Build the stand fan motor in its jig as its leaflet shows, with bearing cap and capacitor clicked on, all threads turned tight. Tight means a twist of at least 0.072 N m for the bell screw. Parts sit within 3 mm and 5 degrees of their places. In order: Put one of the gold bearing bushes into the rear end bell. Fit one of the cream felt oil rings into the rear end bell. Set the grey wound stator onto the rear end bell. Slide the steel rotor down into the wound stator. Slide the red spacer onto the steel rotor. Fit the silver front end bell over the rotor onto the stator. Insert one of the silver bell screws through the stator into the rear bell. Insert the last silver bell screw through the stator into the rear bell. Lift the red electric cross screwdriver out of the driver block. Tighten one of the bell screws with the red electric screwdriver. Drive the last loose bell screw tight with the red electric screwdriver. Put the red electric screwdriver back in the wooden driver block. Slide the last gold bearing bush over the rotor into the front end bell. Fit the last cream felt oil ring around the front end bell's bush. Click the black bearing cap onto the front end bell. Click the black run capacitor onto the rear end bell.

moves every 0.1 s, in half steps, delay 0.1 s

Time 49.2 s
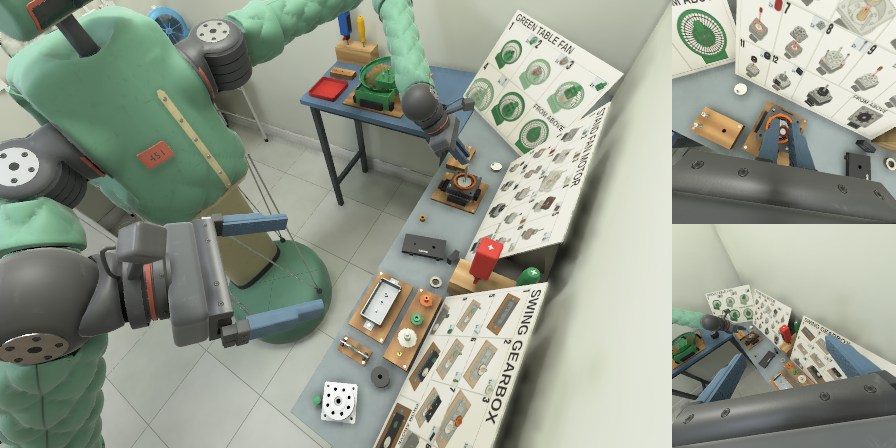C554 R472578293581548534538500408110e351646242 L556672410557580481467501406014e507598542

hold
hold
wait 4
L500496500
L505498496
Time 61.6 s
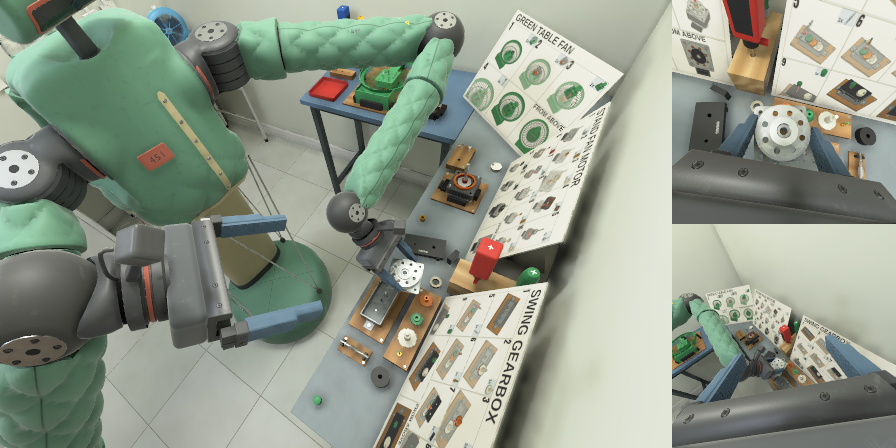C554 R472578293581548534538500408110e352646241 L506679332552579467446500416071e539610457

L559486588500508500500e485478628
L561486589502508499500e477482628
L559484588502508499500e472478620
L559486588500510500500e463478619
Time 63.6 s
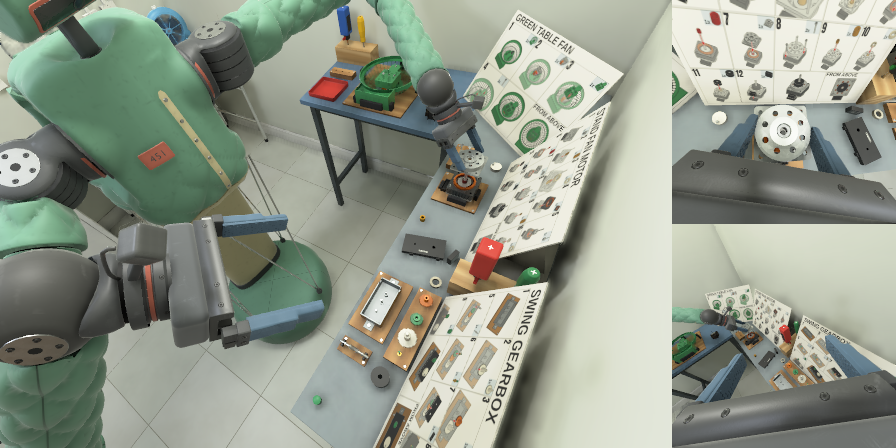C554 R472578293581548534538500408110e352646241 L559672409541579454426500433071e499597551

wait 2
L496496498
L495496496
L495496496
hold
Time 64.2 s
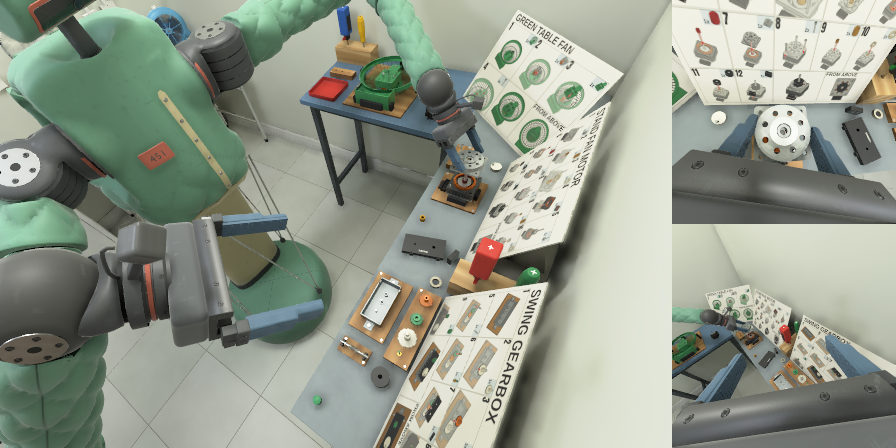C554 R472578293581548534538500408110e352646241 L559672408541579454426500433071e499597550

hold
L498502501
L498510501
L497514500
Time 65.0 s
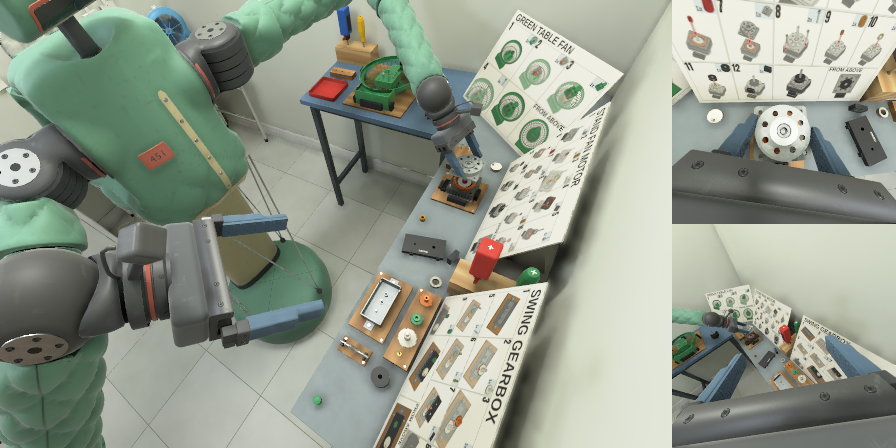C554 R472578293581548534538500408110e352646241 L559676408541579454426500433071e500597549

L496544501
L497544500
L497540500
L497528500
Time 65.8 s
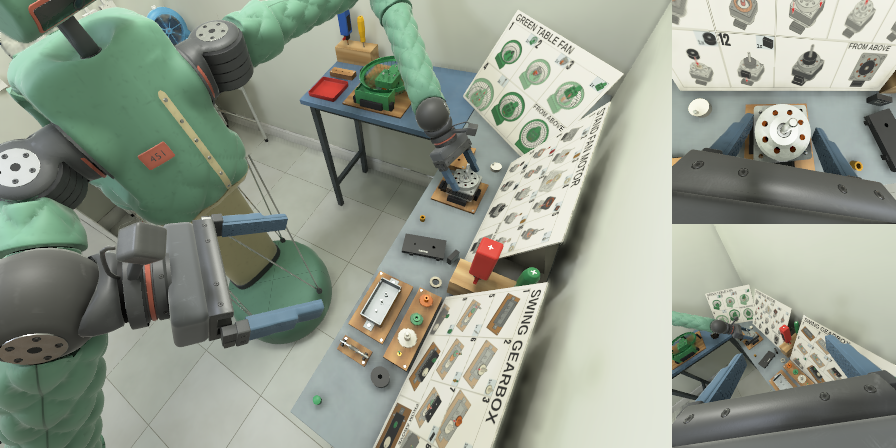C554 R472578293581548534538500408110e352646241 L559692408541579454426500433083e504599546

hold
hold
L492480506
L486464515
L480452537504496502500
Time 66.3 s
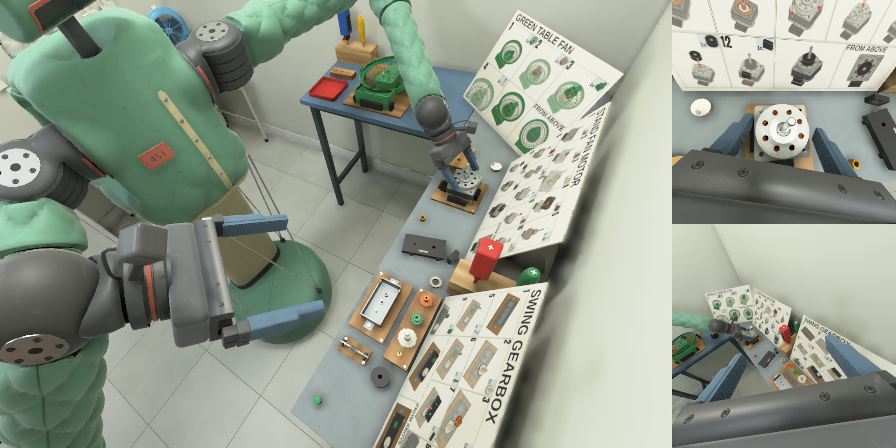C554 R472578293581548534538500408110e352646241 L558690408541579454426500433083e503598546

L481450559508492507500
L500476567511486515500
L522508571515482521460
L534524570518480524460
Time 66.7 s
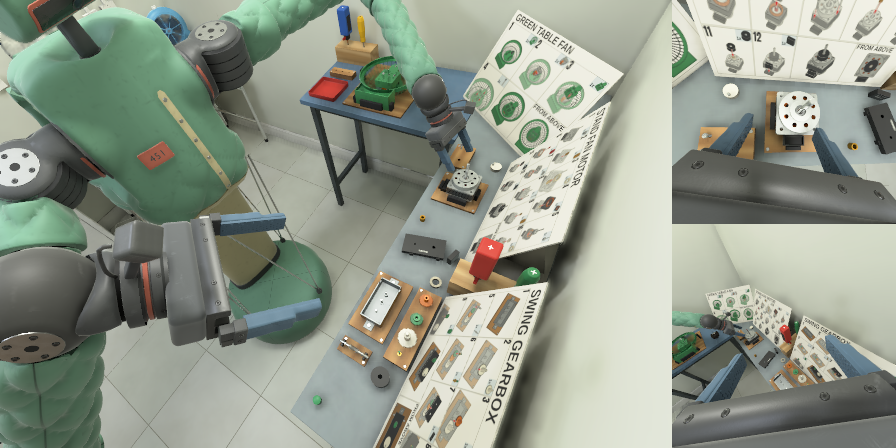C554 R472578293581548534538500408110e351646241 L557683422538584462431499427083e495596555

L535526571518478524460
L532522571518478521460
L528518569517480520467
L524514559514484519500
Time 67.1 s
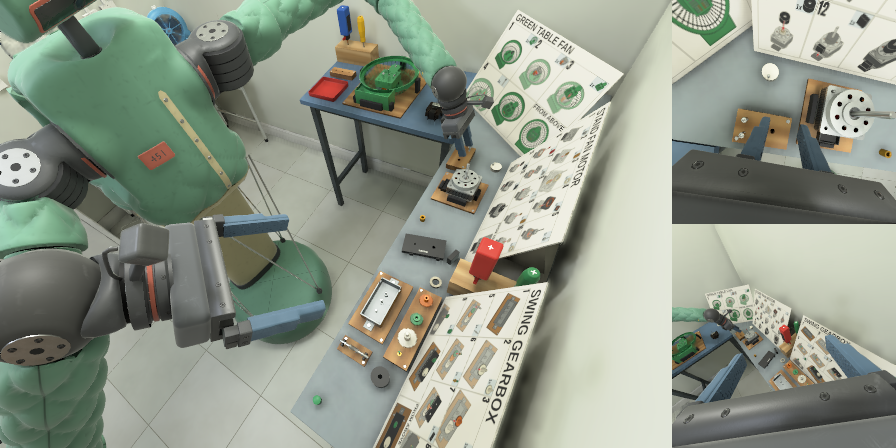C554 R472578293581548534538500408110e352646241 L565689437527594479444498417029e494596555

L518510544511486515500
L512508531510490510500
L509506523508494507500
L506502515505496504500
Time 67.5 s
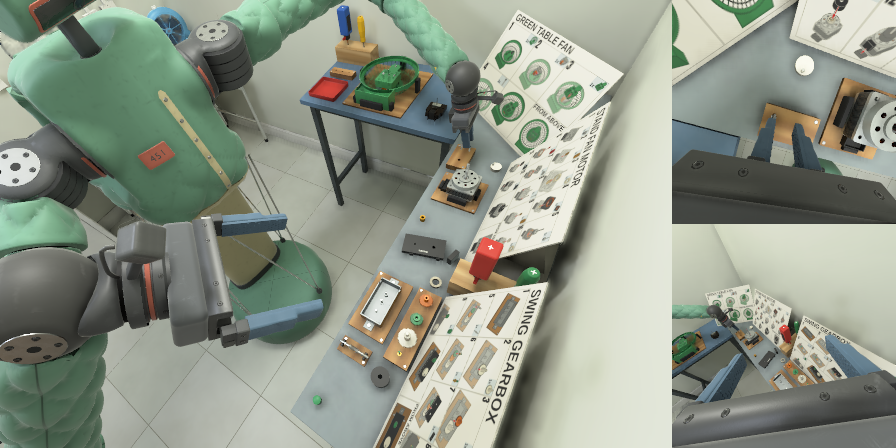C554 R472578293581548534538500408110e351646241 L569692446518598489452499412025e495596554

L504500512504496502500
L502498509502496503500
L499498506
L498498504
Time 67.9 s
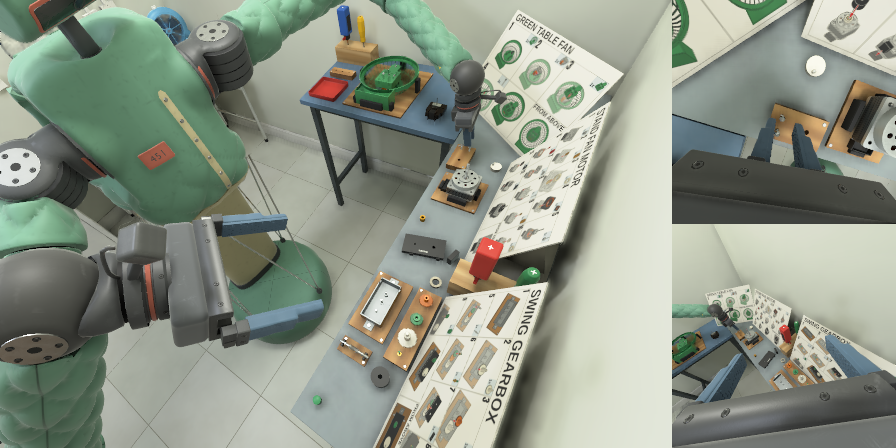C554 R472578293581548534538500408110e351646241 L570693449516598492454500411025e496596554

hold
L498496501
hold
hold
L497510500
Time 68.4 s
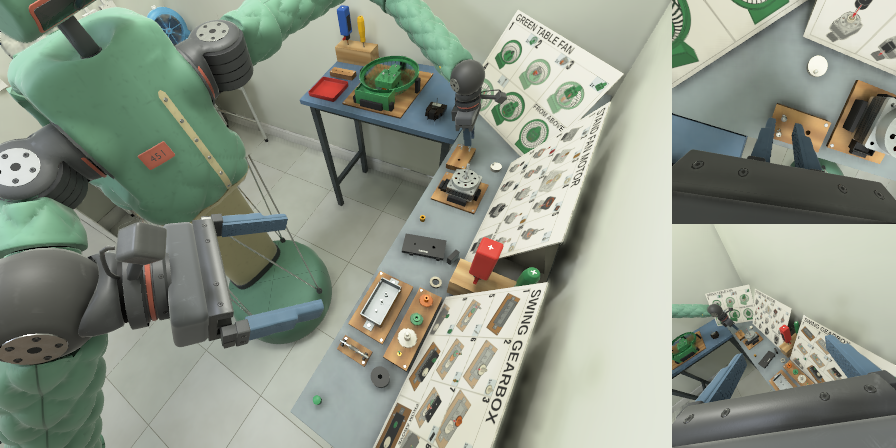C554 R472578293581548534538500408110e351646241 L571693449516598492455500411025e496596554

L497522500
L497524500
L498520501
L498514501
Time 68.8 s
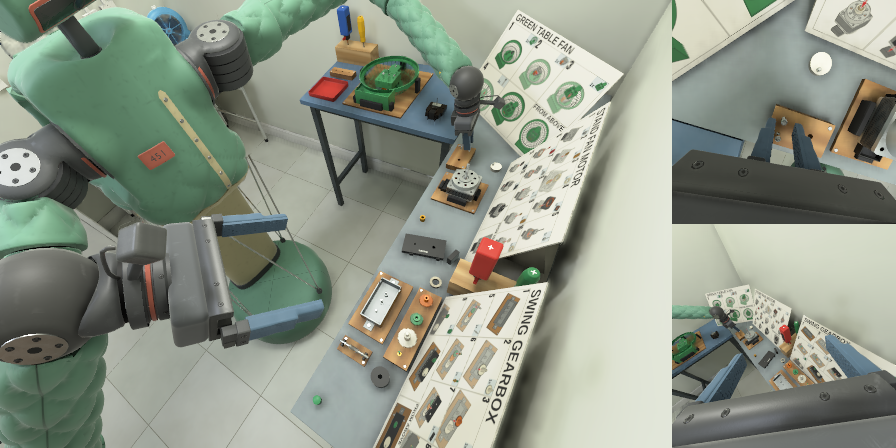C554 R472578293581548534538500408110e351646241 L570698449516598492455500411025e497596553

L497506500
hold
hold
L498496501500500500476
hold
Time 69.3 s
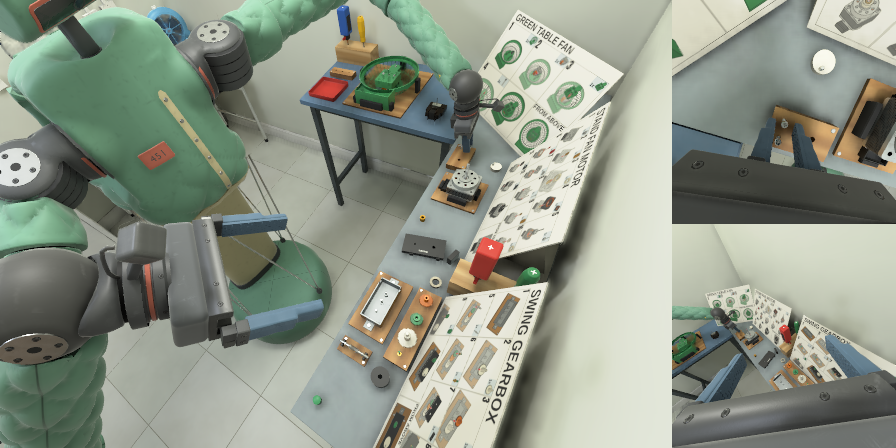C554 R472578293581548534538500408110e351646241 L570700449516598492455500411025e498596552

hold
hold
hold
hold
L497476500
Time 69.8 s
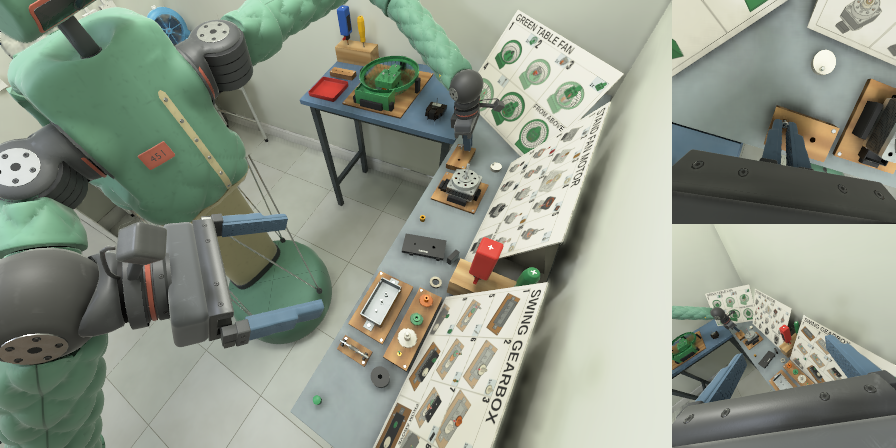C554 R472578293581548534538500408110e351646241 L571700449516598492455500411008e498596552

L495454496500502500500
L488450484500514500500
L481460471500526500500
L479468461500534500500
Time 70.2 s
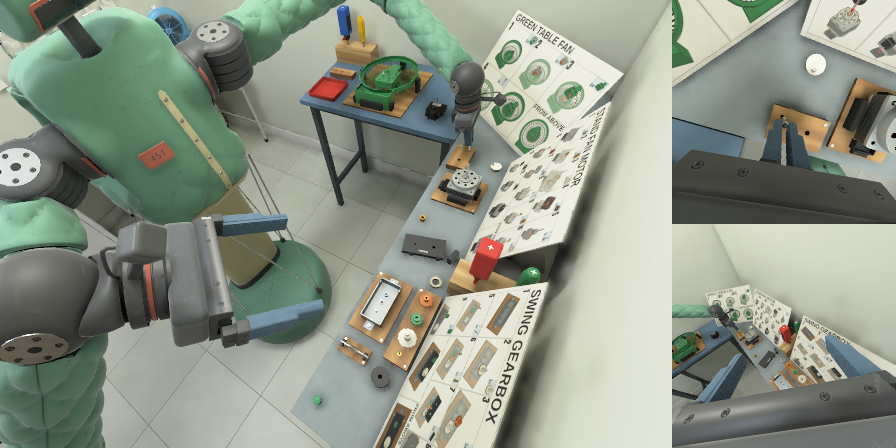C554 R472578293581548534538500408110e351646241 L570694449515598491453500412008e496596553

L476476458500538500500
L475482459500538500500
L476480461500536500500
L476478458500538500500
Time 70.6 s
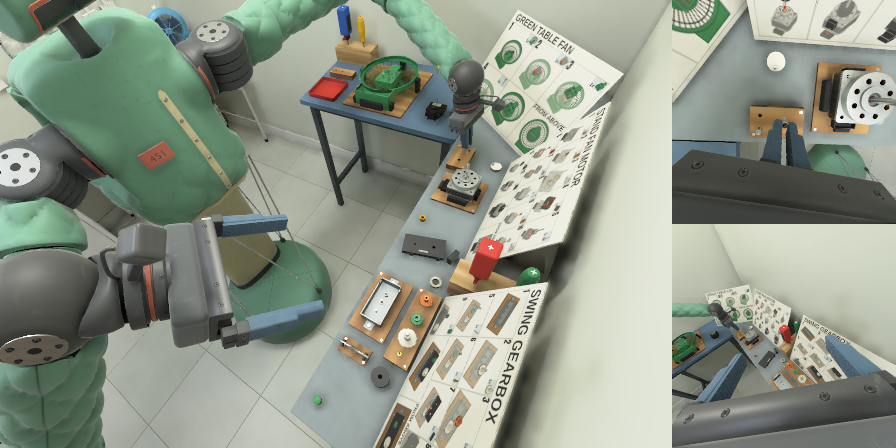C554 R472578293581548534538500408110e351646241 L565688439512598487429500430008e498596551

L475480459500538500500
L475480459500538500500
L476480461500538500500
L476480461500536500500
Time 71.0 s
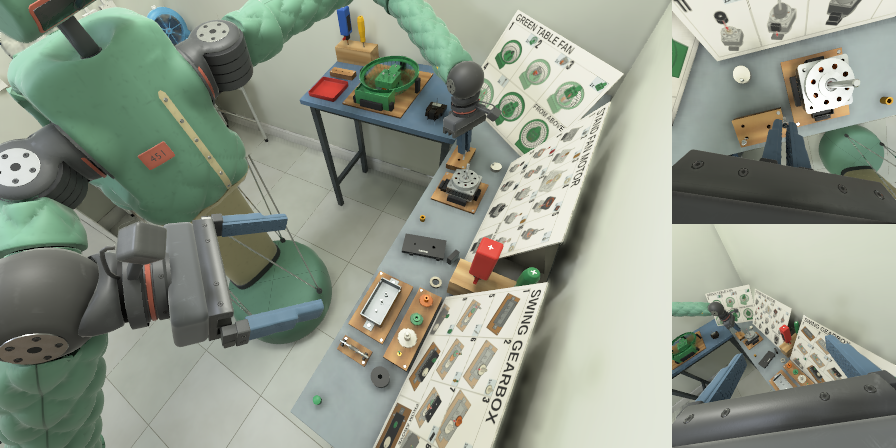C554 R472578293581548534538500408110e351646241 L560684430508598485412500453008e502596548

L478482464500532500500
L483488473500524500500
L486496481498518501500
L492506489498512501500
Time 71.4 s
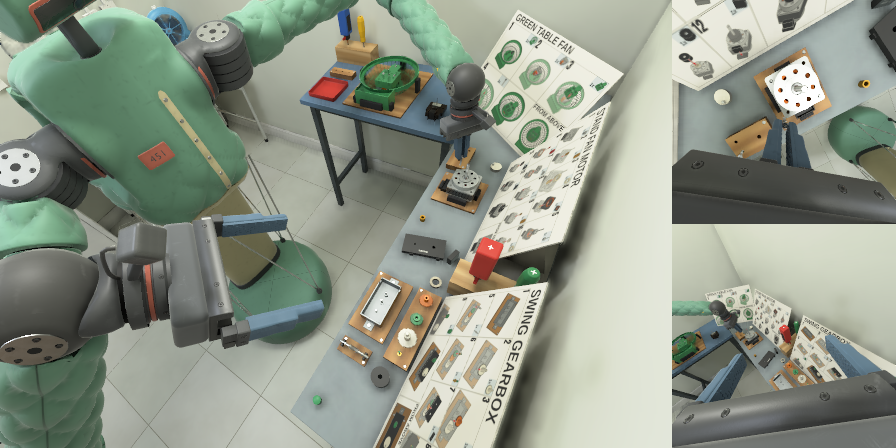C554 R472578293581548534538500408110e352646241 L556682422504598483403500476008e505597545

L495512496
L497512500
L497508500
L497506500
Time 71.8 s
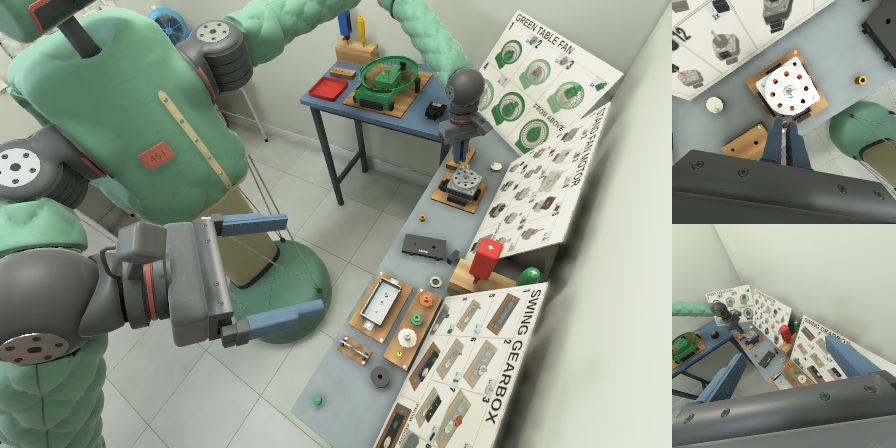C554 R472578293581548534538500408110e352646241 L555684421502598482402499481008e506598544

L497502500
hold
hold
L498498501
L498500501
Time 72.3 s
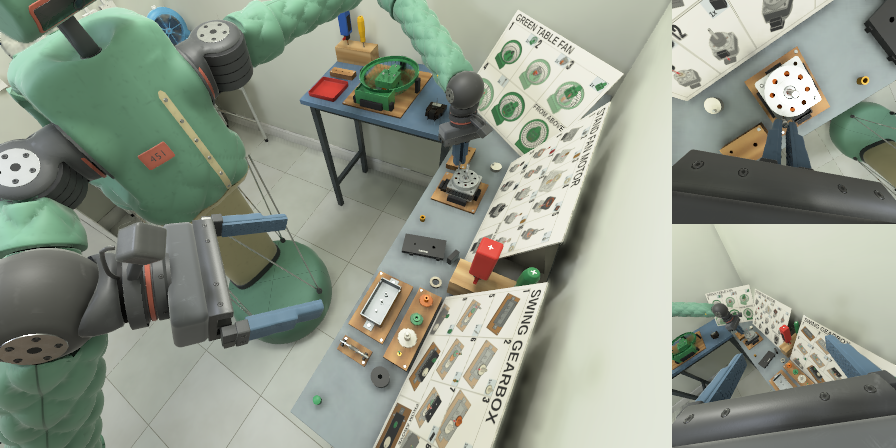C554 R472578293581548534538500408110e351646241 L555686421503598482402499481008e506598543

hold
L497500500
L497500500
L497500500
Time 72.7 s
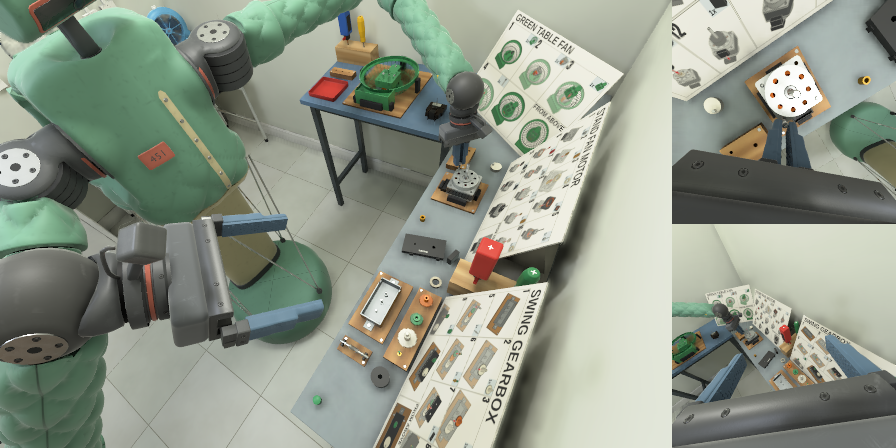C554 R472578293581548534538500408110e351646241 L556686421503598482402499481008e506598543

L497502500
L496506501
L496508501
L497508500
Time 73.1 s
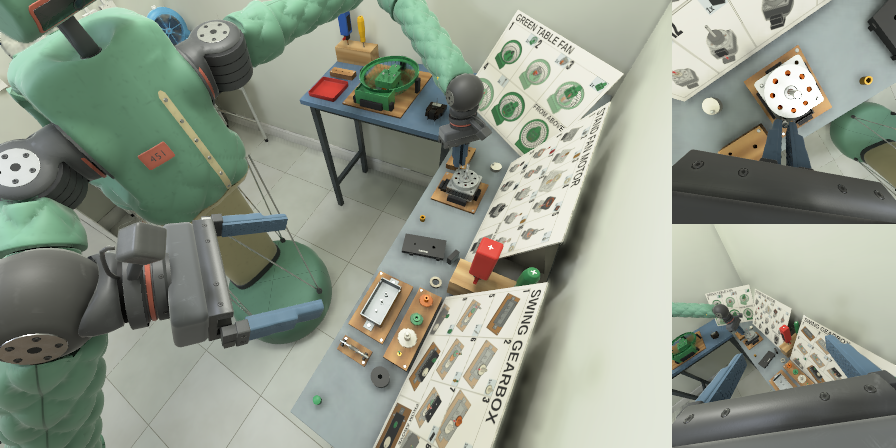C554 R472578293581548534538500408110e352646241 L555688421503598482402499481008e506598543

L497508500
L497508500
L497506500
L497506500
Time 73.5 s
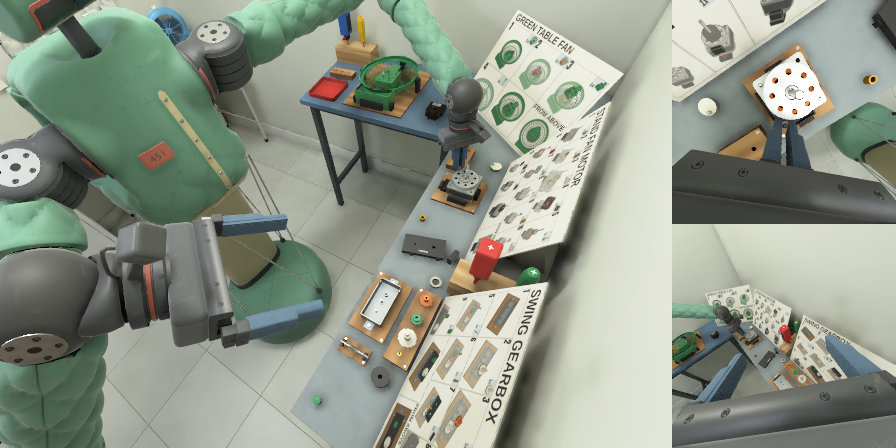C554 R472578293581548534538500408110e352646241 L555690421503598482402499481008e507599542

L497506500
L498506501
L498504501
L497504500
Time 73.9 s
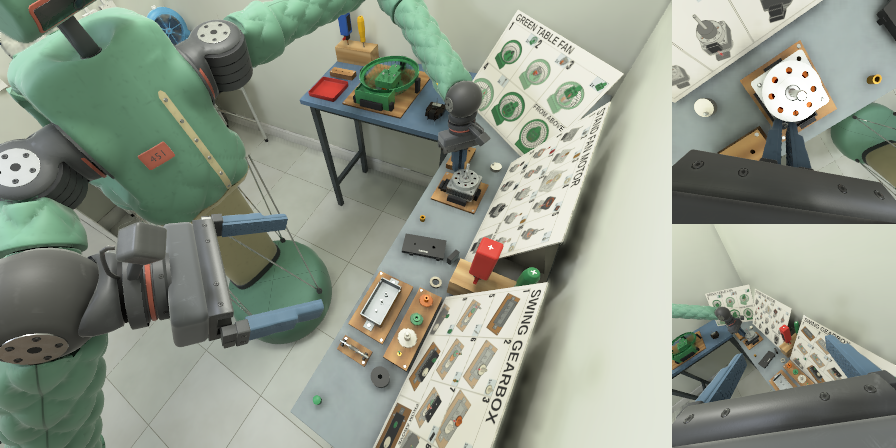C554 R472578293581548534538500408110e352646241 L555692421503598482402499481008e507599542

hold
L497498500
L497496500
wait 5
L497496500502500499510
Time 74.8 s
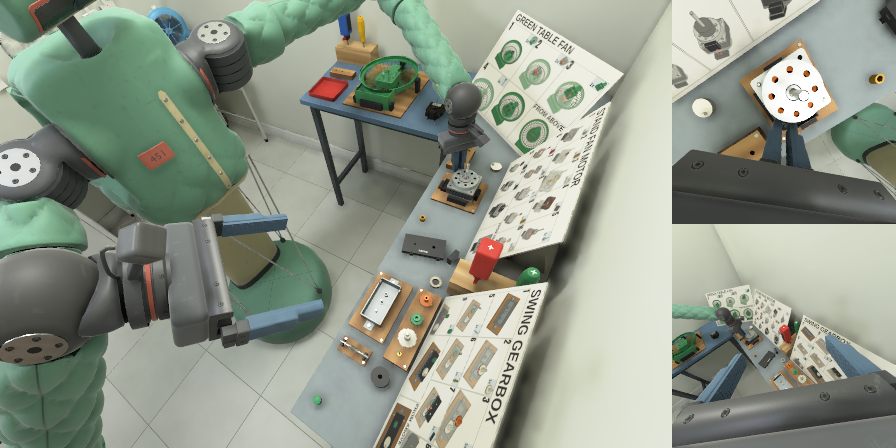C554 R472578293581548534538500408110e351646241 L556693421503598482402499481008e507599542

L497496500502500499506
hold
hold
L498488501
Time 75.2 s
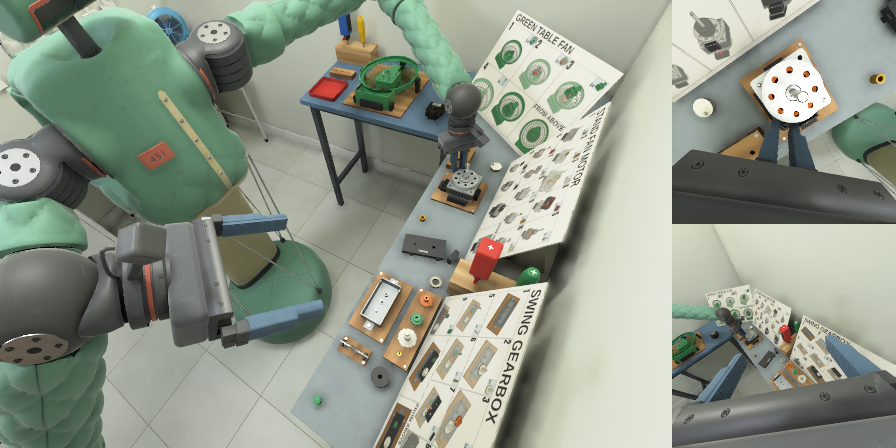C554 R472578293581548534538500408110e351646241 L556693421503599483402500481014e508599542

L499472506499496498500
L503470515499486498500
L509484528500474500500
L514496539500466500511
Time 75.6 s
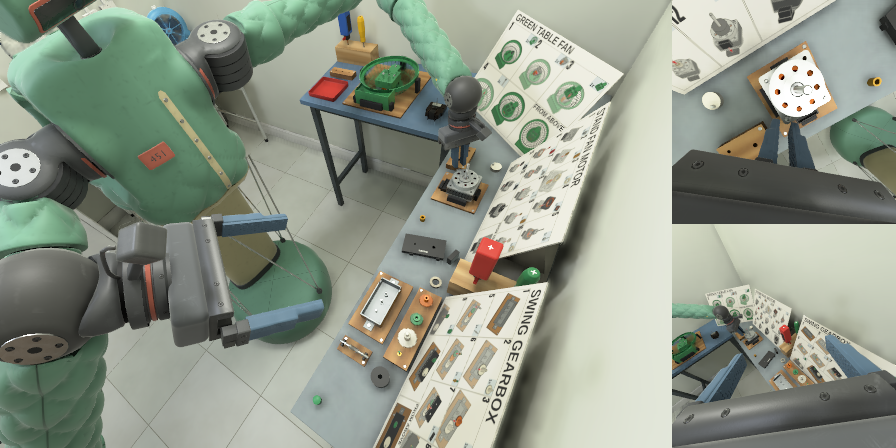C554 R472578293581548534538500408110e352646241 L556689423505598483404500474014e506598544

L516502543500464500500
L515502544500462500500
L515502544500462500500
L514502542500464500500
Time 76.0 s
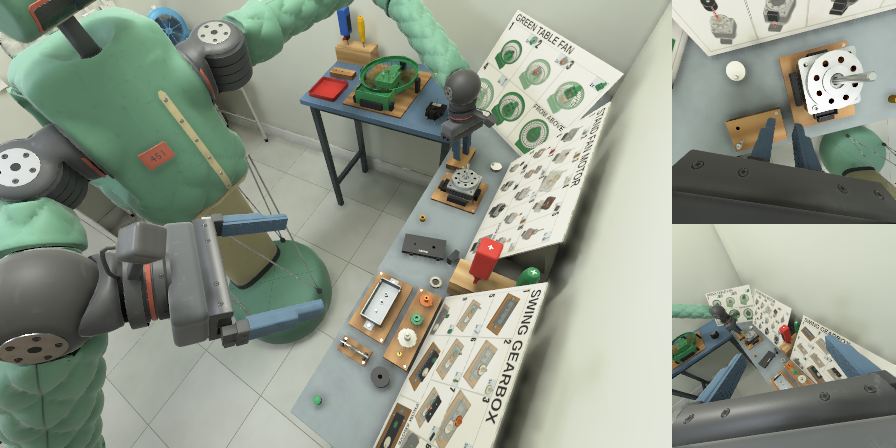C554 R472578293581548534538500408110e352646241 L560690433509598485415500447025e501597548

L514500542502464499500
L515500544502462499500
L516502543500462500500
L514502539500466500500
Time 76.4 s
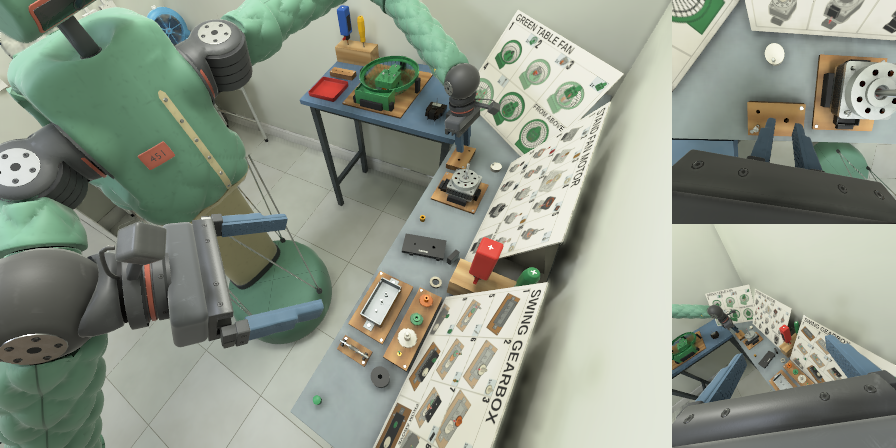C554 R472578293581548534538500408110e351646241 L564691442513598488433500425025e498595552

L510500535500472500500
L507498527502478499500
L504498519502484499500
L502498513500488500500
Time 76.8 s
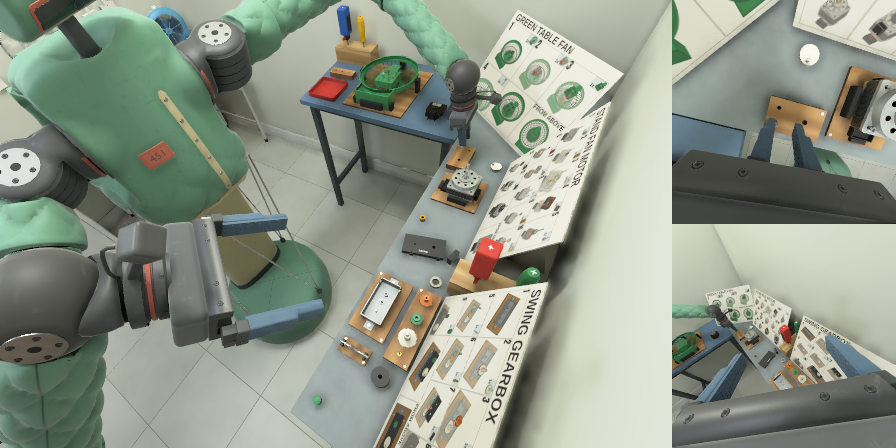C554 R472578293581548534538500408110e351646241 L567692449515599492450500414025e495594554

L502498509500492500500
L499496506500494500500
L498496504500496500500
L498496504
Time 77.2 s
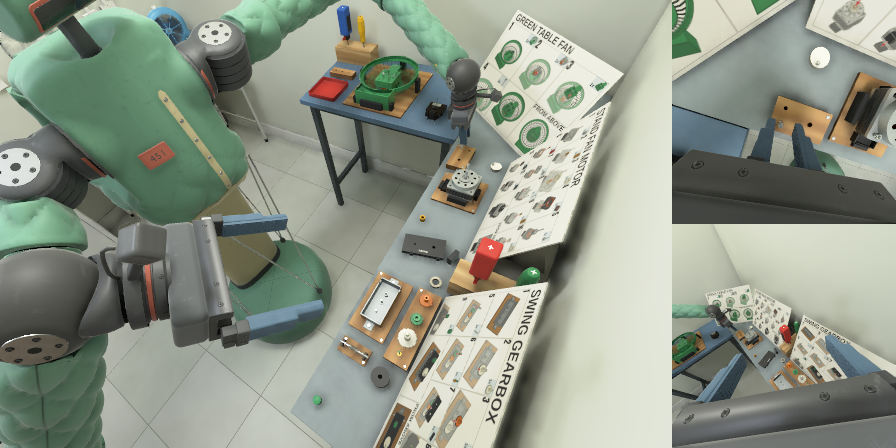C554 R472578293581548534538500408110e351646241 L568692451515599492455500411025e494594555

L500496503499498498500
L498496501
hold
hold
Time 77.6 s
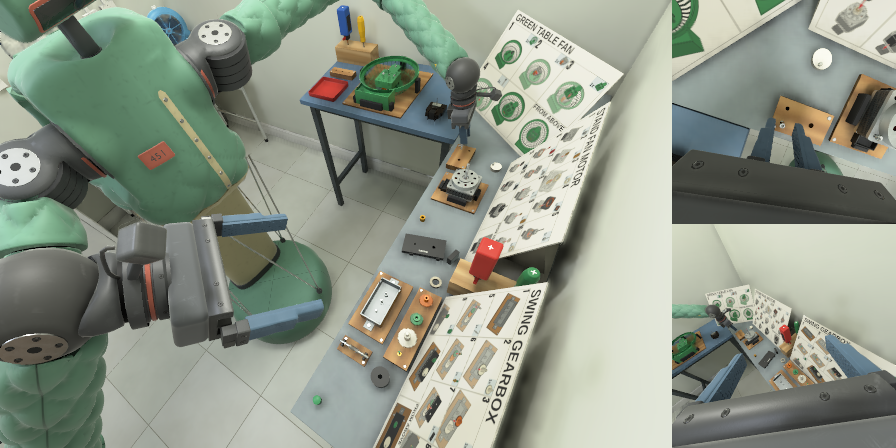C554 R472578293581548534538500408110e351646241 L568692452516598492456500410025e494594556

L497510500
L497524500
L498526501
L498520501
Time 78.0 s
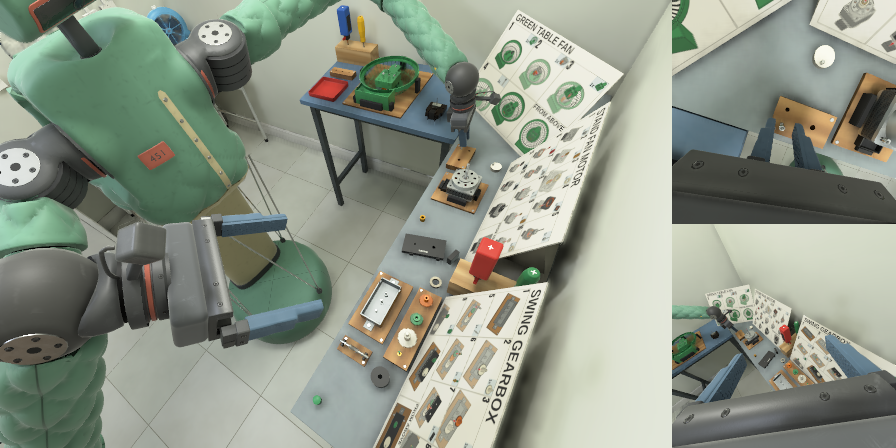C554 R472578293581548534538500408110e351646241 L568696451516598492456500410025e495594555

L497512500
L497504500502500499500
L497500500
hold
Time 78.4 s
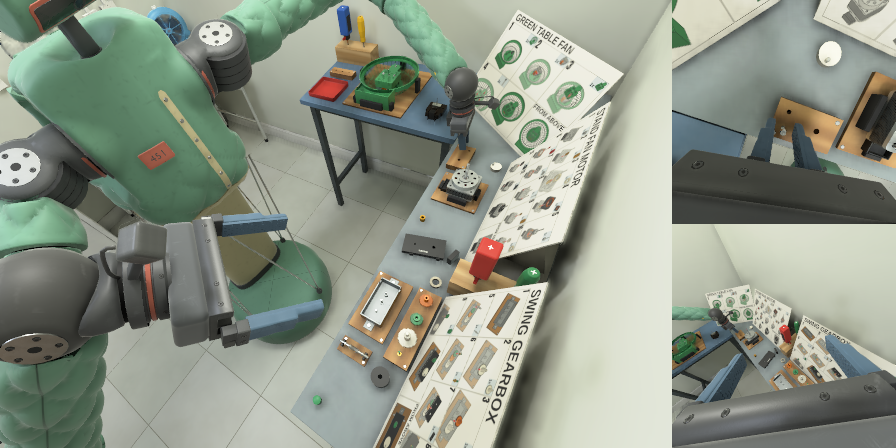C554 R472578293581548534538500408110e351646241 L568699452516598493456500410025e496595554

hold
L497496500500500500475
hold
hold
hold
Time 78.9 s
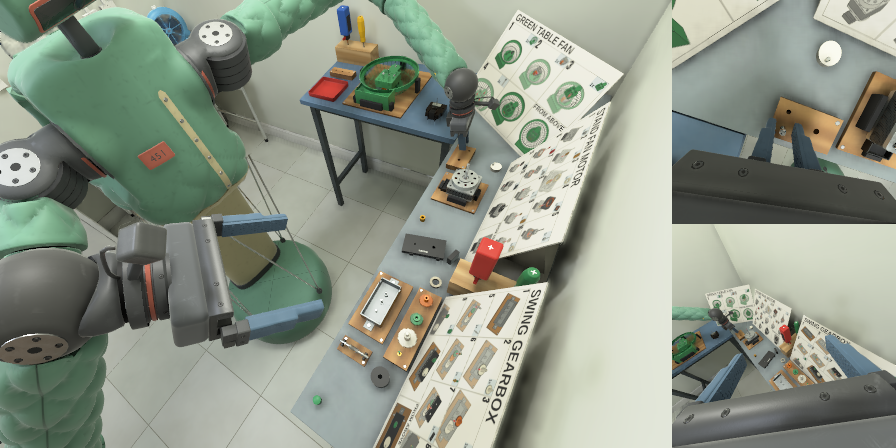C554 R472578293581548534538500408110e351646241 L568699451516598493456500410024e496595554

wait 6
L498496501
hold
hold
hold
L496476501
